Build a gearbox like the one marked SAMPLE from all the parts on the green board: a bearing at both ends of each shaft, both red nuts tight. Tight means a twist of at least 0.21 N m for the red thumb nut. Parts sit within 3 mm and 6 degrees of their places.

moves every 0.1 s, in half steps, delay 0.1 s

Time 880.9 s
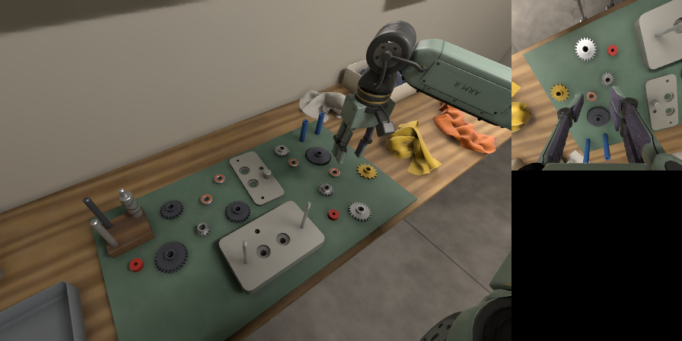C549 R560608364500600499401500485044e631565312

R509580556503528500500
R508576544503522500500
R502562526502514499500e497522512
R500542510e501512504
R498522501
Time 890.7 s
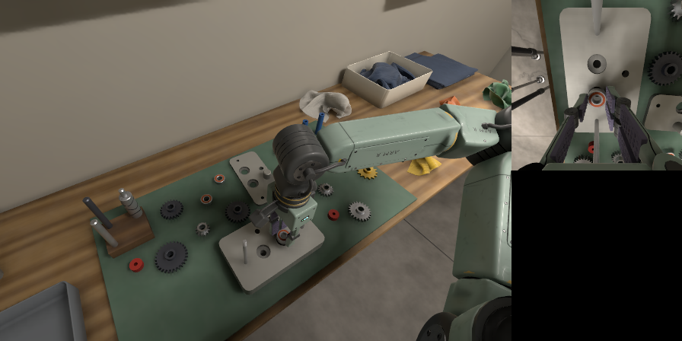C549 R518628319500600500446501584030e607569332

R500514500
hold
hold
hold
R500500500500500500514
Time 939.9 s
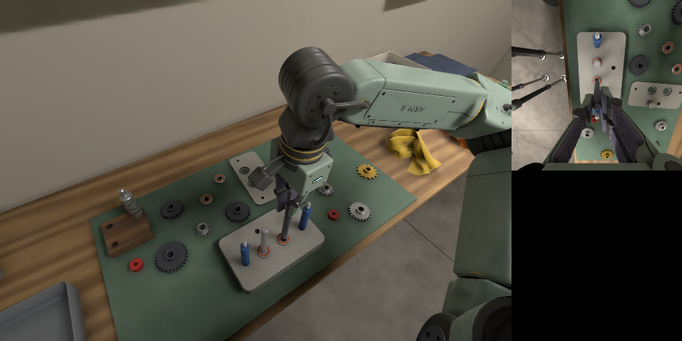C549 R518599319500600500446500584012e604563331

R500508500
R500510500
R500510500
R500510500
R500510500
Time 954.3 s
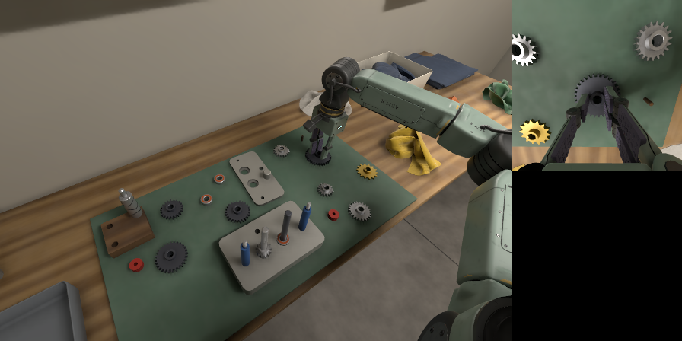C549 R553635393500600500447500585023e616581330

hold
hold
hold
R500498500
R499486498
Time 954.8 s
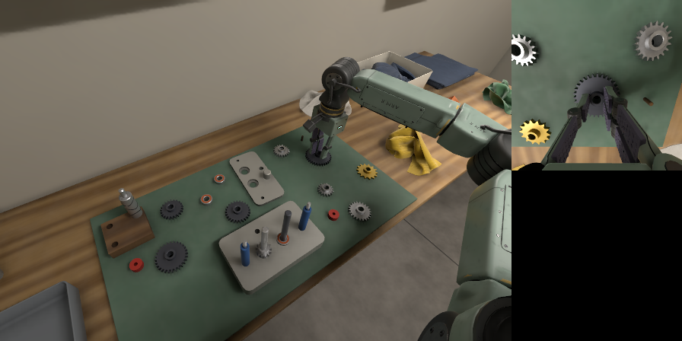C549 R553635393500600500447500585023e616581330

R497470492
R488444474
R477424452
R467422432500502500500
R462428421500504500500
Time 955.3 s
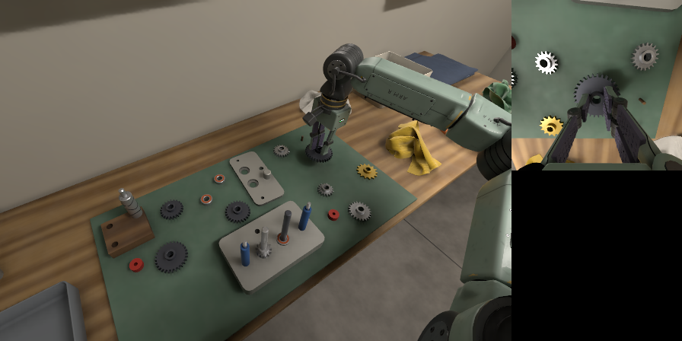C549 R548621384500600500447500585023e617573327

R459436414
R456440410498502501500
R457442408498504501500
R456446406
R453450403
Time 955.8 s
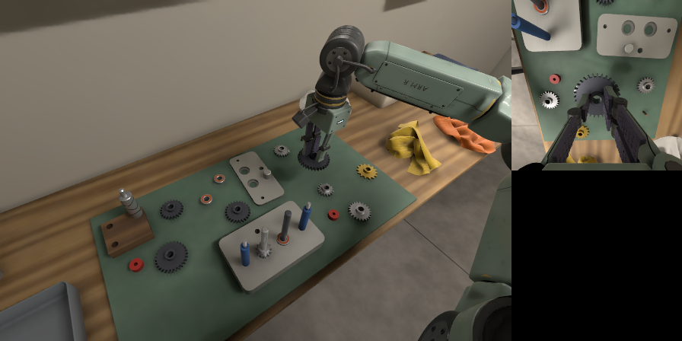C549 R538606361500600501449499586023e618563323

R452452401498504501500
R452456401498506501500
R452460401497506500500
R451464400e468482511
R451470400e465488516
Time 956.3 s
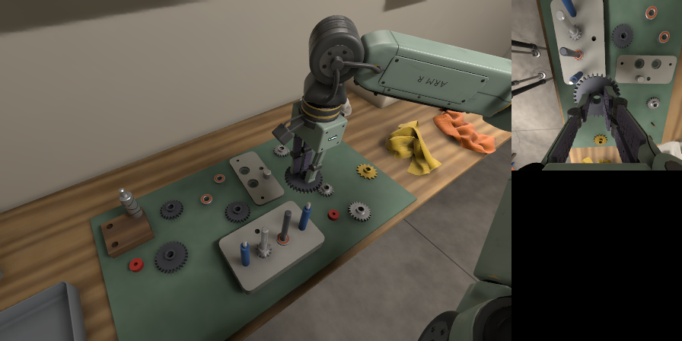C549 R526596335501600500453500588023e613554322

R456484410e467486512
R465498429e470498517
R477516455e477524529
R489528481e489532526
R498528497
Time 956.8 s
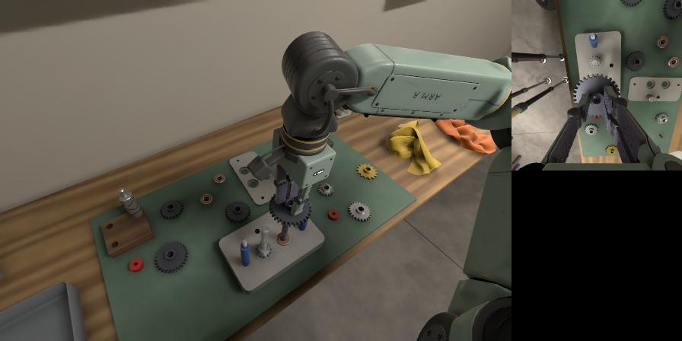C549 R518596319500600500453500588023e606555326

R499520498
R499508498
hold
hold
hold
R501512502501502502500
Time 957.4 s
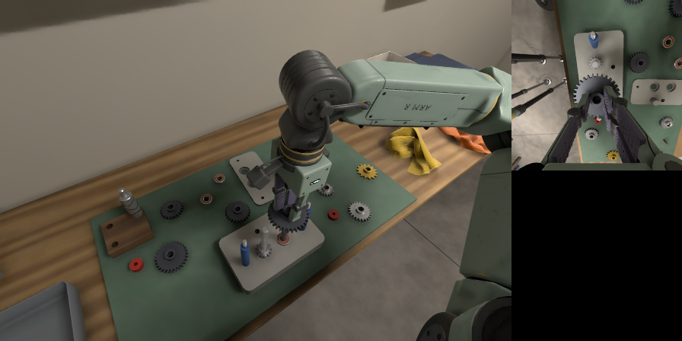C549 R518600319500600499453501588023e606558327

R501528502
R500554500
R500574500
R500584500
R500578500
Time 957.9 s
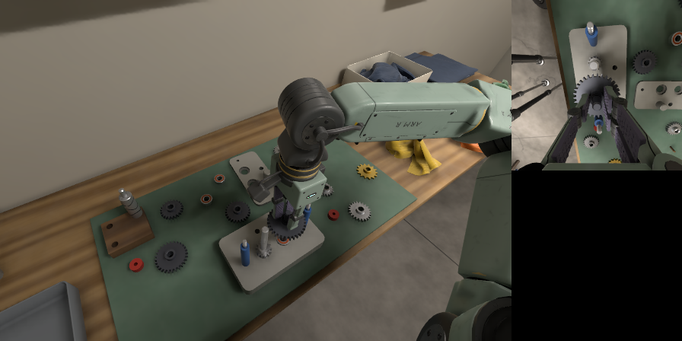C549 R518613319500600500453500588023e608564330

R499558498500500500500
R500532500
R502518499
R502516499
hold
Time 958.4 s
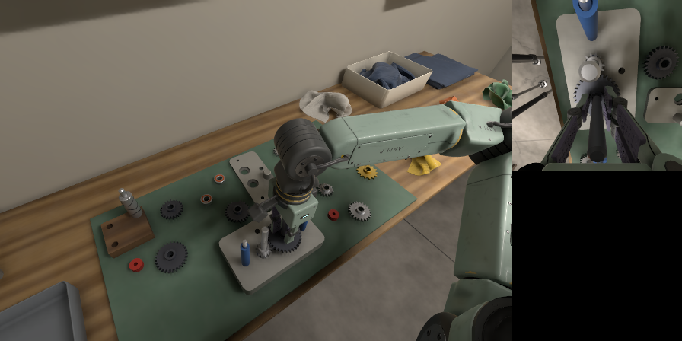C549 R518625319500600500453500588023e608568331

hold
hold
R500500500500500500515
R500500500500500500508
hold
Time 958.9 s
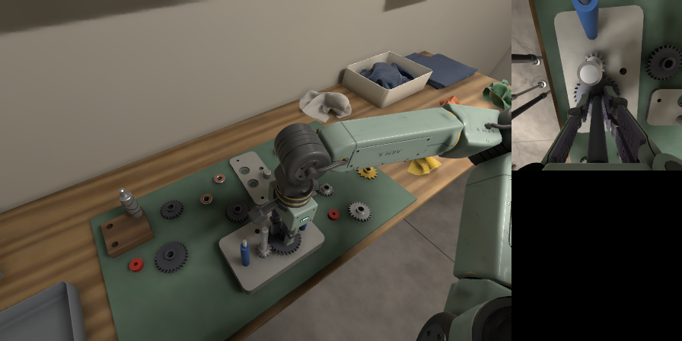C549 R518626319500600500453500588027e608569331

hold
R500494500
R500486500
R500464500
R500436500
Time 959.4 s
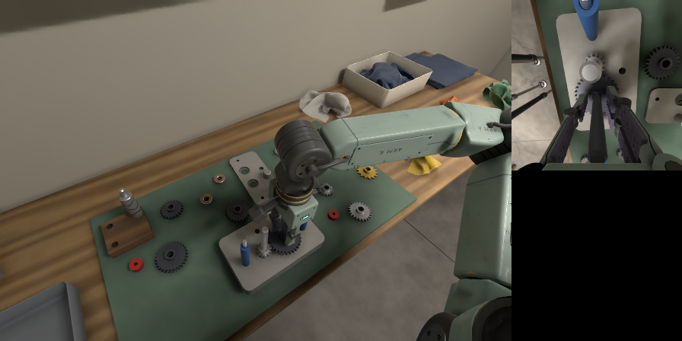C549 R518623319500600500453500588031e608567331

R500412500
R500400500
R505406506
R513426518
R532452536499498498505
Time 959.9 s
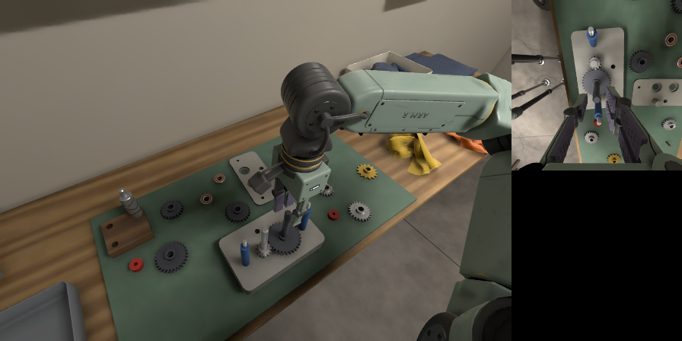C549 R519600320499600500453500588031e608559327

R550480558
R565506574500496500500
R569526581502496499500e556540481
R571538579502496499500e555518467
R570546578502496499500e551514465
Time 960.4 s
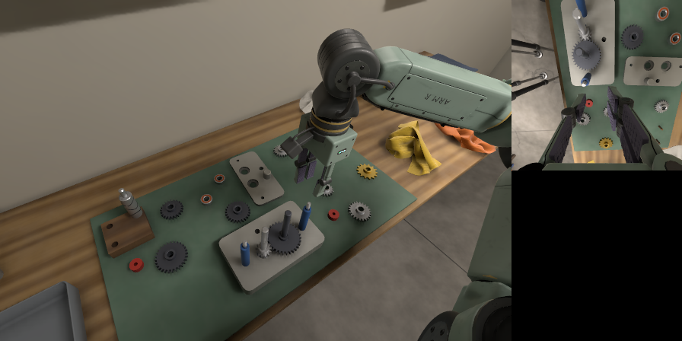C549 R533601336499600500451500587036e617565324

R565550574502494499500e543512468
R562558574502492499500e539514472
R559566571502494499500e532522479
R554570560
R539568543
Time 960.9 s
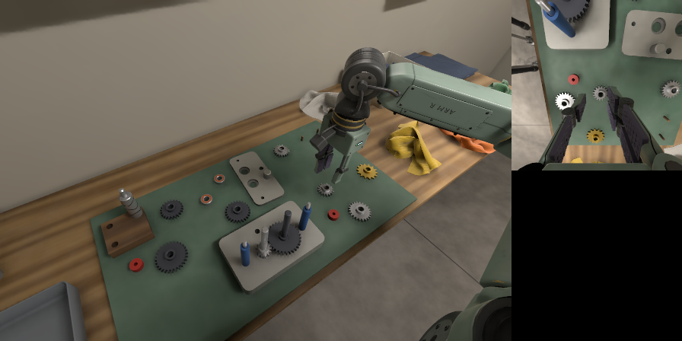C549 R550617357500600499447501585036e629572317

R518554521
R504538505
R500520500
R500508500
hold
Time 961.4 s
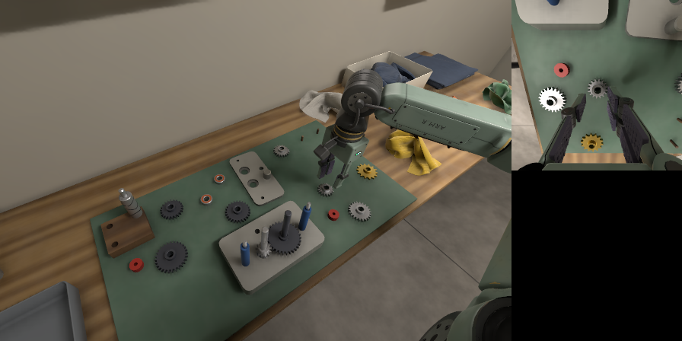C549 R553626359500600500447500585036e631577316

hold
R497508500
R494516499
R494530499
R497536500
R500532500
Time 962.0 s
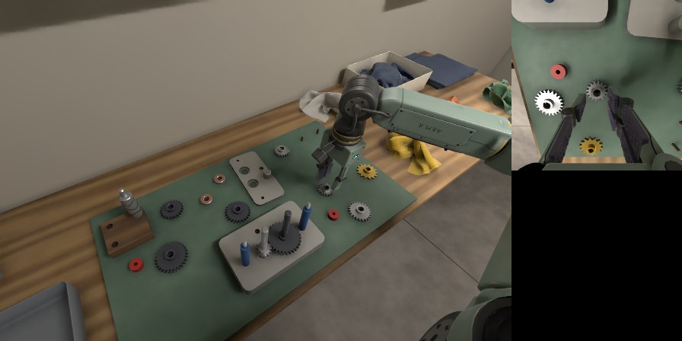C549 R552630359500600500447500585036e631579317

R501524502500500500492
R500514500
R500508500
hold
hold
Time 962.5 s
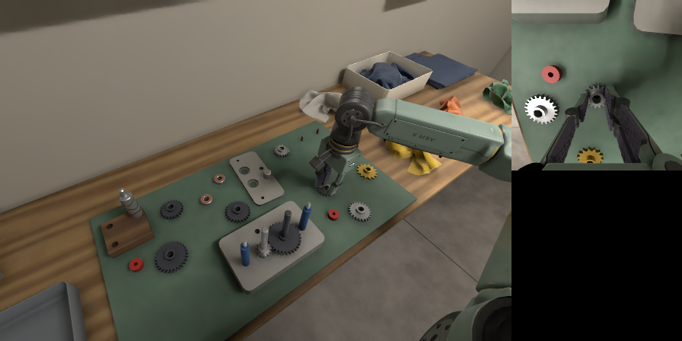C549 R552635359500600500447500585028e631581317

R500500500500500500484
hold
hold
hold
hold
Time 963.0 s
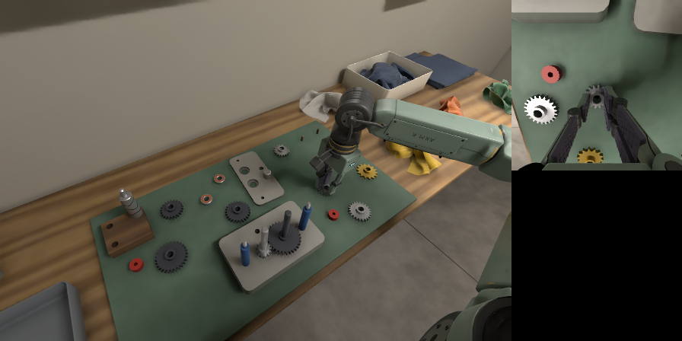C549 R552635359500600500447500585023e631581317

hold
R500498500
R500488500
R499472498
R490446490500498500500
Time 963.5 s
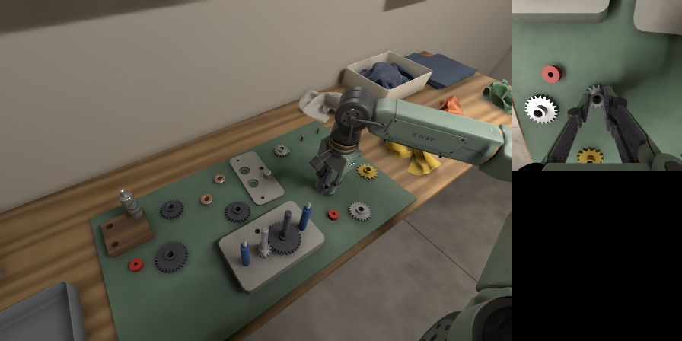C549 R552633359500600500447500585022e631580317

R480426480500496500500
R469416468500496500500
R459416458498496501500
R450422450498496501500
R443428443500494500500
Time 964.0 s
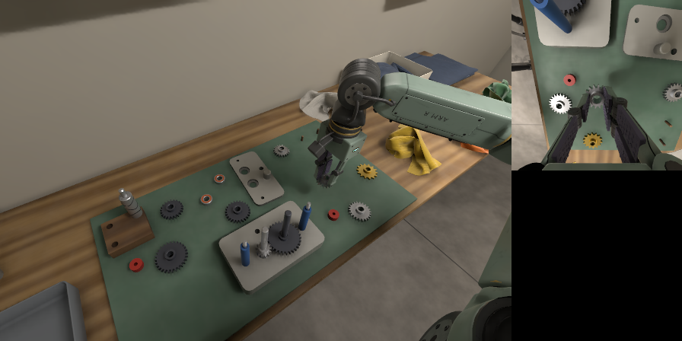C549 R545614352500600500444500583022e626568318

R442436438499494498500
R437440435497494500500
R434448434498496501500
R432454431500496500500
R429460428500494500500
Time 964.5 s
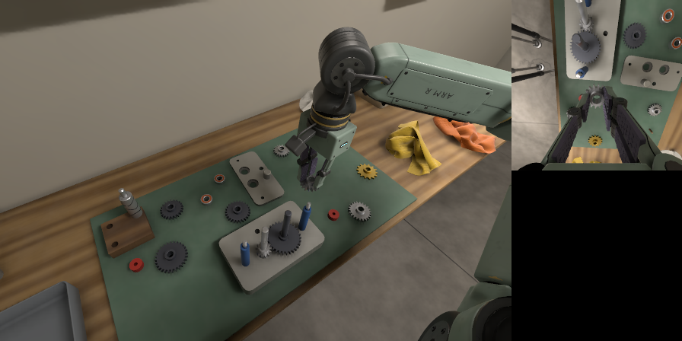C549 R529598335500600500440500580022e614556322

R428466426498494501500e434482531
R428478426498494501500e431490534
R431494429498494501500e424498536
R442516441e434512536
R458534456e453518530
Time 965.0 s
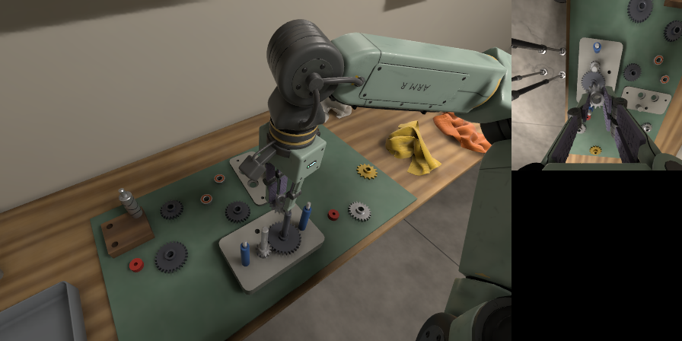C549 R511593316500600500436500577022e596553330

R478544477
R492540493
R500532500
R501520502
R500510500
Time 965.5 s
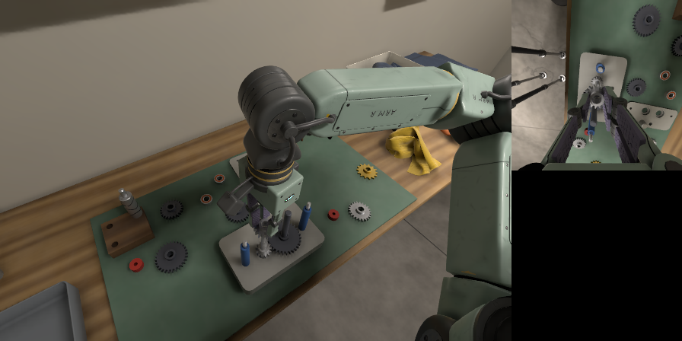C549 R507602312500600500436500577022e593557333

hold
R500500500
hold
R500500500
R501510502
R501522502
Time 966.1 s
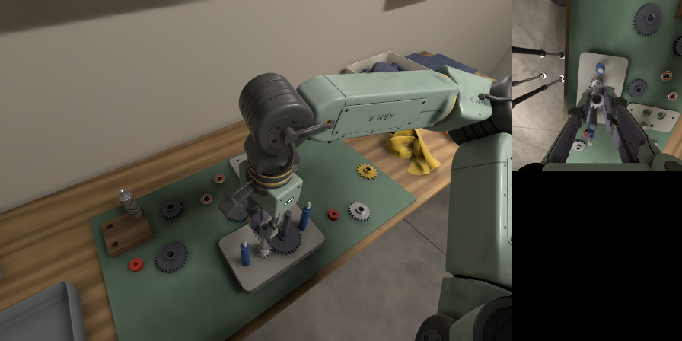C549 R507604312500600500436500577022e593557333

R501544502
R500562500
R500568500
R500560500
R500542500
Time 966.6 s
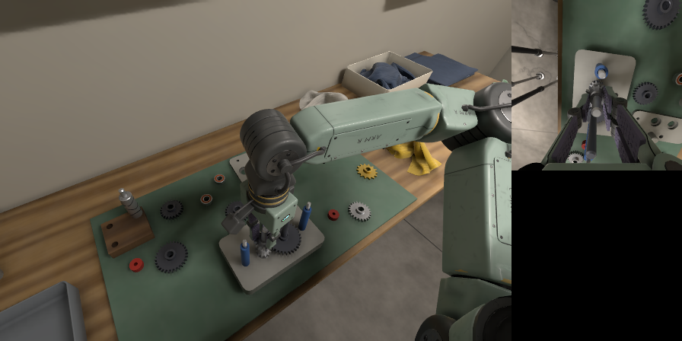C549 R507619312500600500436500577022e594563335

R500524500
hold
hold
hold
R502500499500500500514
R500500500500500500509
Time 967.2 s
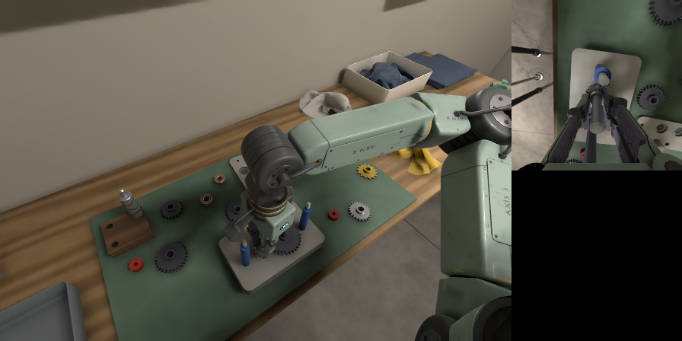C549 R507622312500600500436500577022e594564336

R500500500
hold
R500494500
R500484500
R500460500
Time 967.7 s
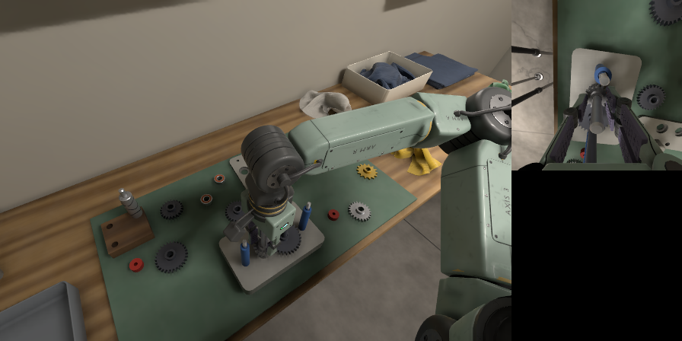C549 R507621312500600500436500577032e594564335

R500432500
R497416500
R489418498
R466438500500502500505
R434462501500504500500e423494517
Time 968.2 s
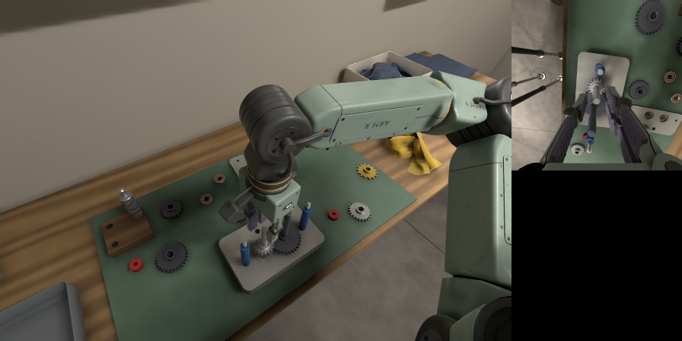C549 R505603312500600500436500577032e591556333

R407490499499506498500e396506524
R393514499499506498500e390502516
R390528499502506499500e395494505
R388536500501508502500e391520511
R393546499501508502500e393544514
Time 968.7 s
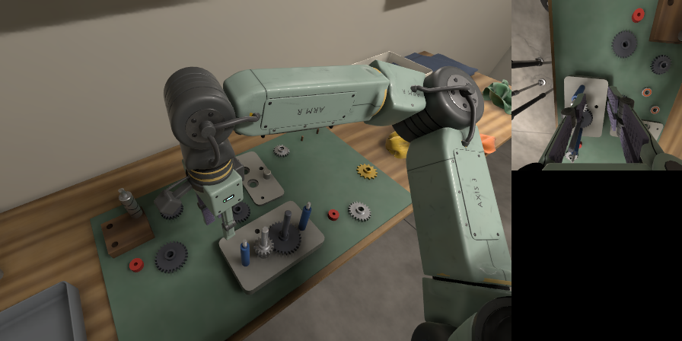C549 R480604311501600499440501580037e562558337

R398556500501508502500e402542505
R403564500502508503500e413534497
R408570500502506503500
R434568501501504502500
R468556501
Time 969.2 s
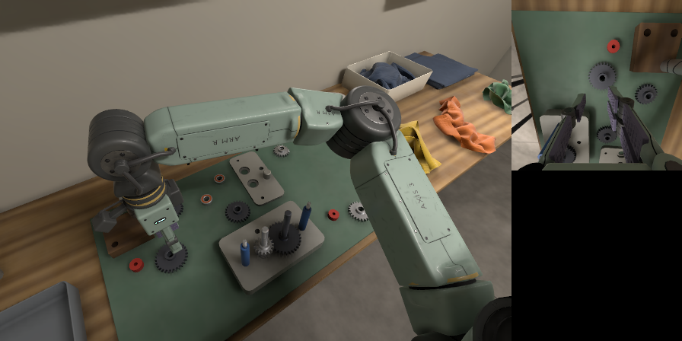C549 R455619311501600500446501584037e540567336

R493540500
R502522499
hold
R500502500
hold
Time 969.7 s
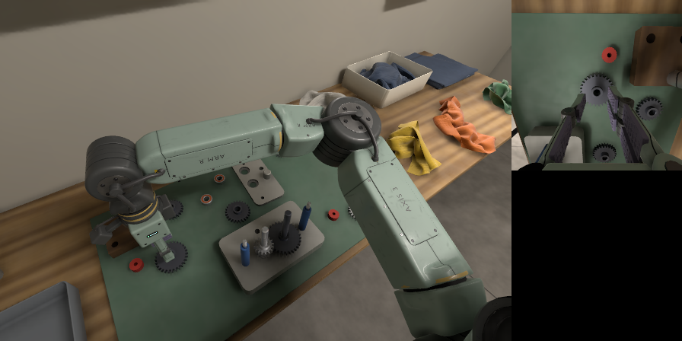C549 R453626311500600500446500584037e539570337

hold
R501508502
R503516500
R503528500
R502536499
R500534500
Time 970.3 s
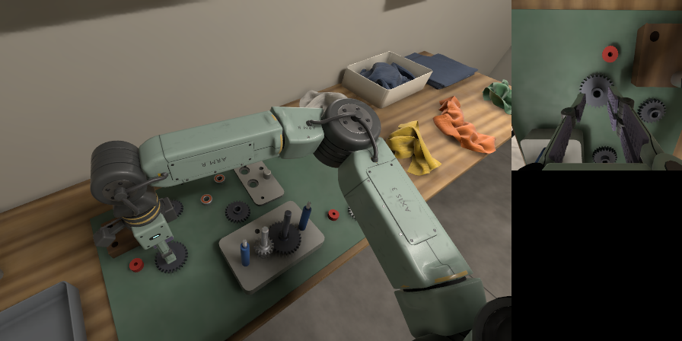C549 R454630311500600500446500584037e540572338

R500524500501500502492
R500514500
hold
hold
R500502500500500500484
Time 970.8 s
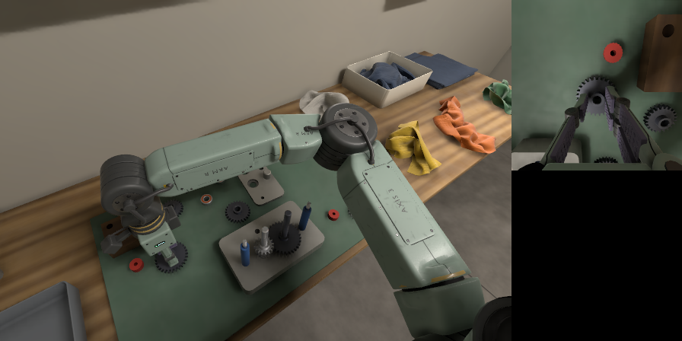C549 R454635311500600500446500584029e540574338

hold
hold
R500500500
hold
hold
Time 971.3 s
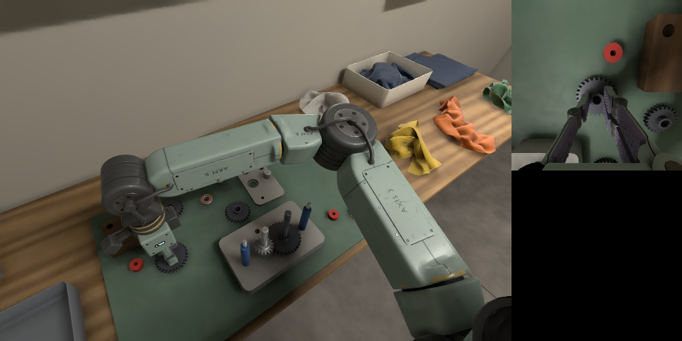C549 R454635311500600500446500584023e540574338

R500498500
R501486502
R504468502
R517438503
R534414502500502500500
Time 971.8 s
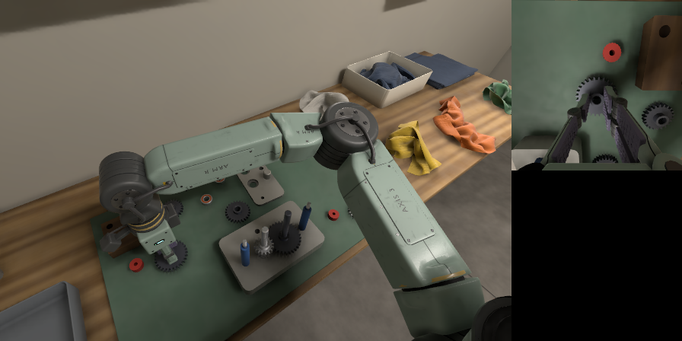C549 R454631311500600500446500584023e542571338

R554406505500504500500
R572410507499504498500
R586422509499504498500
R593428511
R598436512
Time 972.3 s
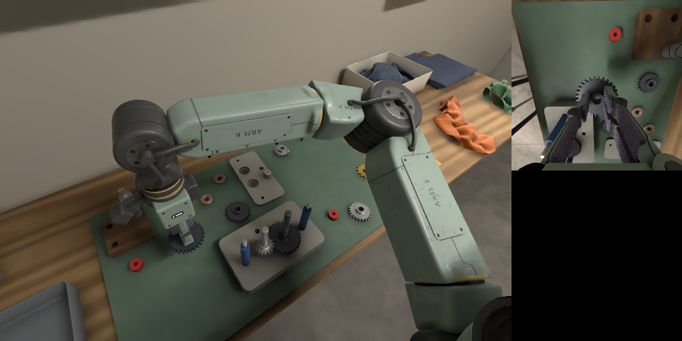C549 R471609313499600500449499586023e560561338

R602442510
R604450510
R608456512
R609464514
R611472513
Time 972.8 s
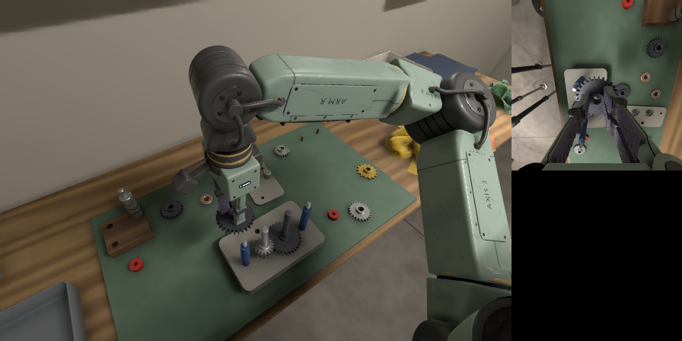C549 R498596317499600500449499586023e586559335

R603488511
R586504509e584516476
R554522505e563500474
R520532500e531496485
R502530499e510504497
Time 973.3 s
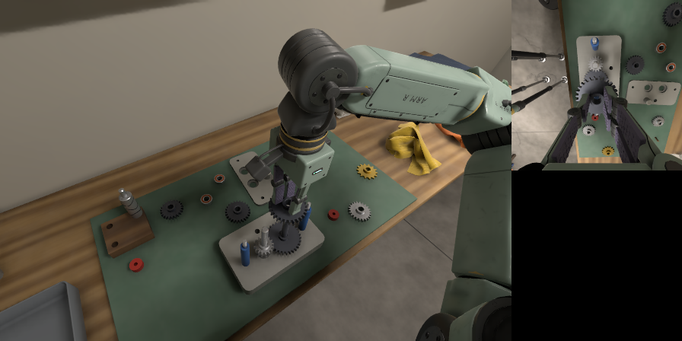C549 R518596319500600500449500586023e604562330

R498520501e504508502
R501508502e501506502
Re503502500
hold
hold
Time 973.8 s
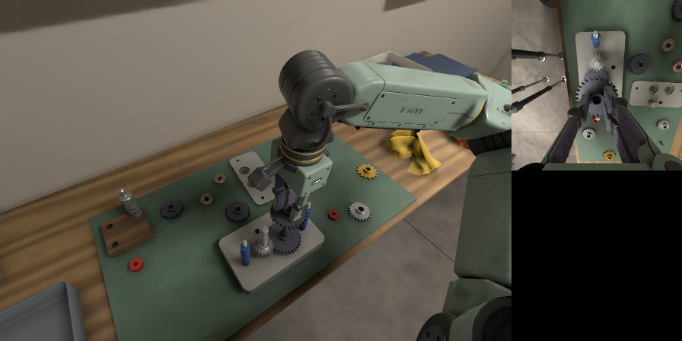C549 R518600319500600500449500586023e605563331

R499510498
R497524500
R498546501
R500564500
R502570499
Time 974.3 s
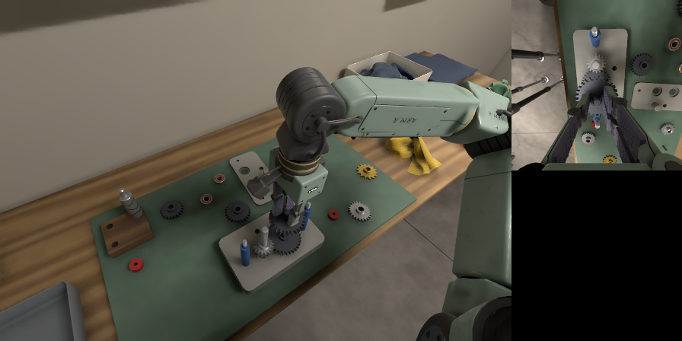C549 R518609319500600500449500586023e605567332

R500560500
R500544500
R500528500
R502516499
R500512500
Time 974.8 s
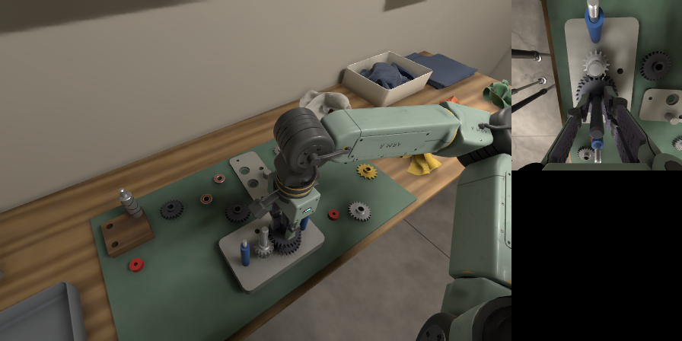C549 R518620319500600500449500586023e606572333

R500508500
hold
hold
R500500500500500500514
R500500500500500500508
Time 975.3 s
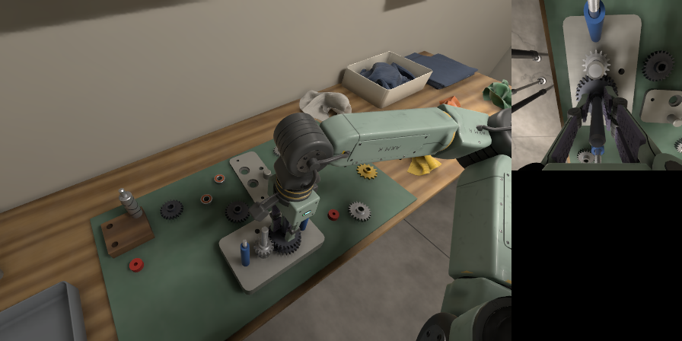C549 R518622319500600500449500586023e606573333

hold
hold
R500498500
R500488500
R500476500
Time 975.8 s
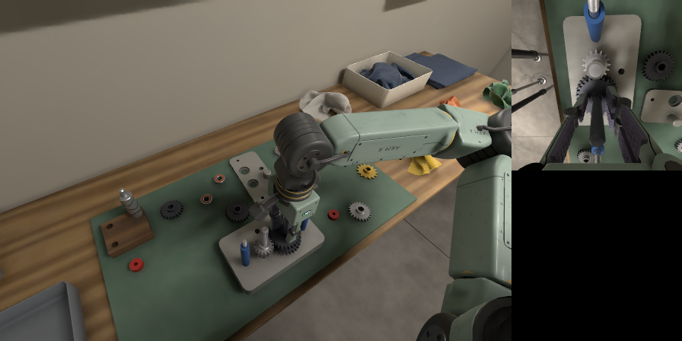C549 R518621319500600500449500586031e606572333

R499450498
R500428500
R500414500
R500420507500498500505
R501436529
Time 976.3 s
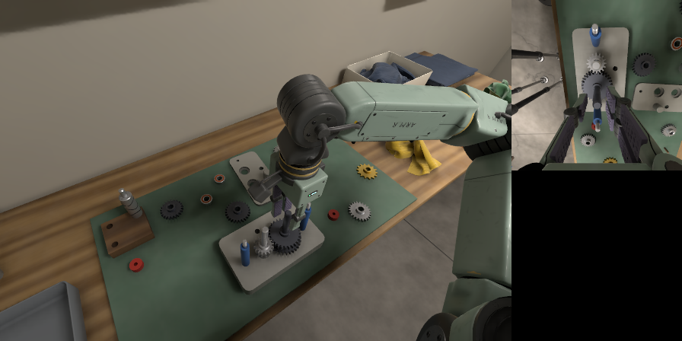C549 R518603319500600500448500586031e605565331

R505456554
R508480581
R509496600e505498496
R509510607500498500500e506488491
R510516612502496499500e499496498
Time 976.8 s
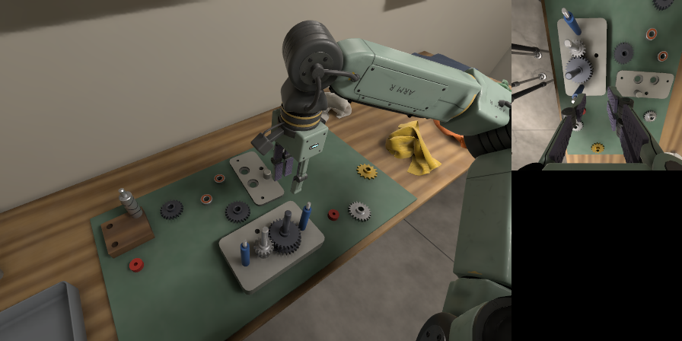C549 R520598340500600499448501585036e605563330

R510522612
R509528610
R508532606
R509536607
R507538604
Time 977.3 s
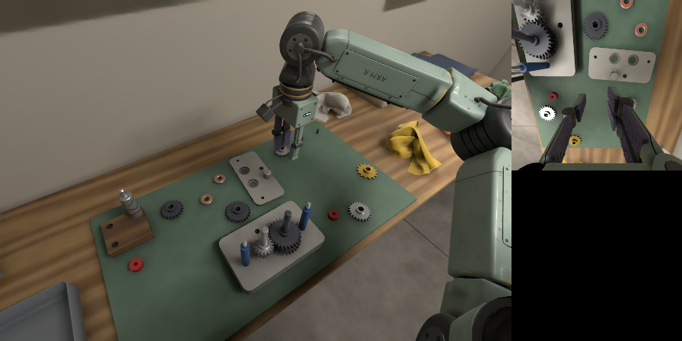C549 R522605368500600499446501584036e601569334

R507542604
R508546601
R510550597
R508556588
R506556572
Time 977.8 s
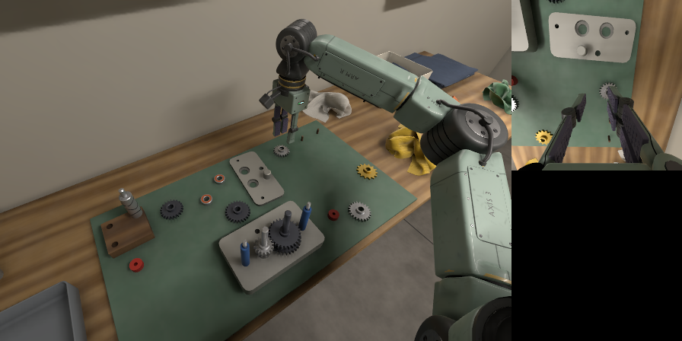C549 R524617394500600499447501585036e593575339

R502552543
R500542517
R498526501
R500512500
hold
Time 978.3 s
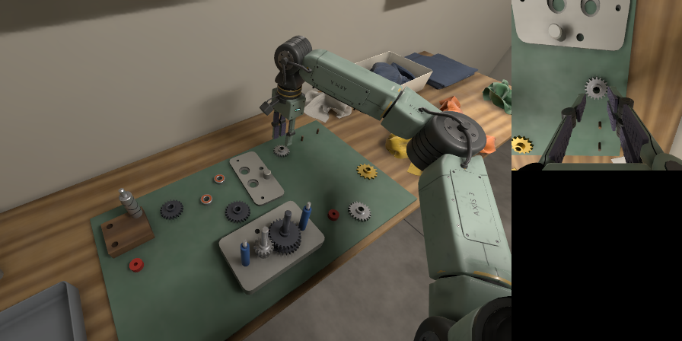C549 R524626399500600500446500584036e591580341

hold
hold
R500508500
R499516498
R498530497
R498538497
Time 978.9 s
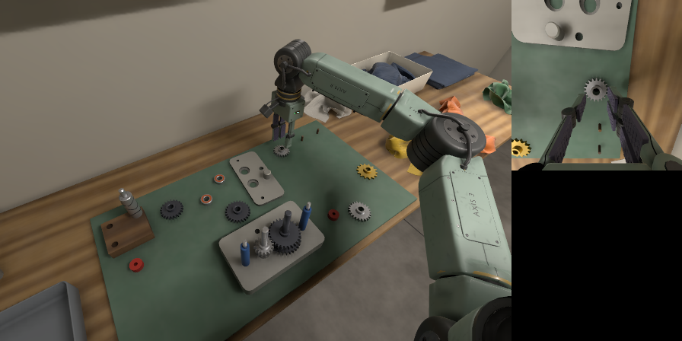C549 R524628399500600500446500584036e591581341

R498534497
R499522498500500500492
R500512500
R501508502
hold
